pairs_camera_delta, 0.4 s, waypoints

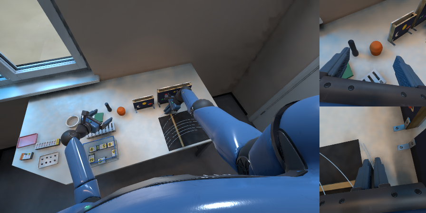R 48 38 1022, -52 58 62, -27 -81 53, 12. L -338 56 829, 30 -39 87, 88 46 -10, 94. Base. Head -16 57. Camera 894, 0 -54 -84

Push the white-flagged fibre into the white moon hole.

R: position x=+0 y=+1 z=+2 rotation rx=+0.1 ry=+0.1 rz=-0.1 grip=-12 | L: position x=+0 y=+0 z=+0 rotation rx=-0.1 ry=-0.1 rz=-0.1 | base forward=+0 left=+0 turn_left=+0.0 | head pan=+0.1 tilt=+0.0
